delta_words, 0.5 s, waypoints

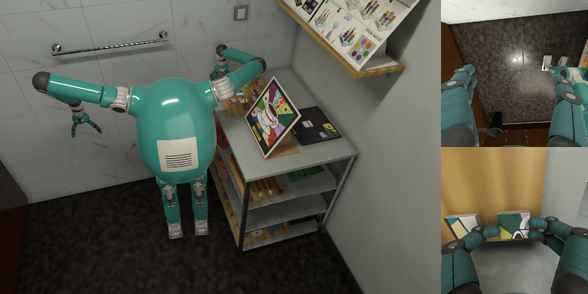R 15 1232 1776, -1 100 5, -97 0 -24, 41, tips 0 -30 129, 12 28 130, -12 28 130. L -763 1298 1356, 0 100 0, 99 0 15, 126, tips 0 75 145, 12 -74 147, -12 -74 147. Base. Camera 2109, 1 72 69, 100 -1 0

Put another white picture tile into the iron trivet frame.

R right 25 up 38 near 9 close 15t500505499i500496500m500497499 L right 0 B500500500
